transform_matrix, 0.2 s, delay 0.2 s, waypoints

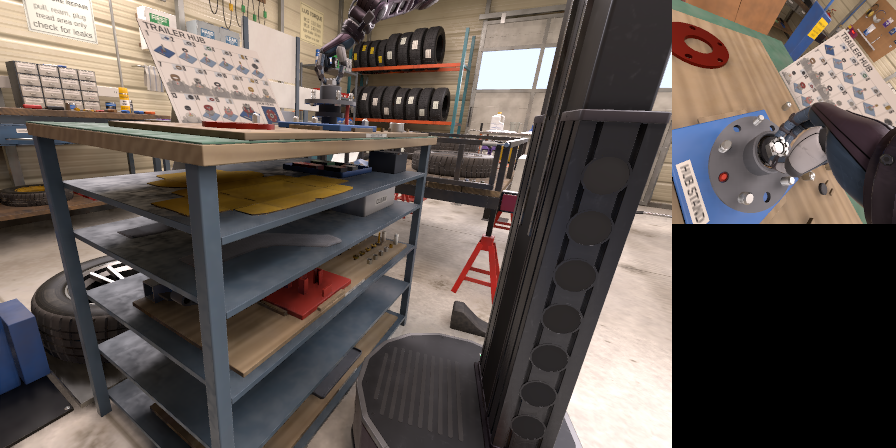R 437 -170 1001, -2 0 -100, 96 27 -2, 21, tips 12 23 104, 20 56 105, 5 56 104, -9 35 48, -18 34 44. Base. Camera 131 707 891, 28 -91 -30, -95 -31 5
matrix: -0.270 0.963 -0.016 0.437 0.963 0.270 -0.004 -0.170 0.000 -0.017 -1.000 1.001; gripper: 0.021; thumb: 0.012 0.023 0.104; index: 0.020 0.056 0.105; middle: 0.005 0.056 0.104; ring: -0.009 0.035 0.048; little: -0.018 0.034 0.044
base: 0.000 0.000 0.000

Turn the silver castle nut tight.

matrix: 0.232 0.973 0.004 0.440 0.973 -0.232 -0.002 -0.168 -0.001 0.004 -1.000 1.002; gripper: 0.030; thumb: 0.012 0.017 0.105; index: 0.020 0.061 0.105; middle: 0.005 0.061 0.105; ring: -0.009 0.036 0.049; little: -0.018 0.035 0.045
